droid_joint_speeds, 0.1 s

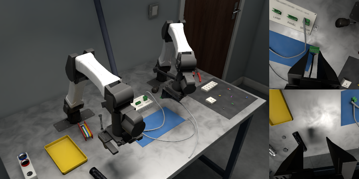R joints 0 27 72 83 90 2, 398 -296 119, -4 0 -100, 3 100 0, 75. L joints 31 22 90 80 79 39, 274 100 88, -28 -6 -96, -16 99 -2, 30. Camera 945 -646 790, -64 53 -56, 63 77 0

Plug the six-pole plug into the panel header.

[0.00, 0.00, 0.00, 0.00, 0.00, 0.00, 0.00, 0.38, -0.40, -0.28, 0.15, 0.44, 0.32, 0.74]
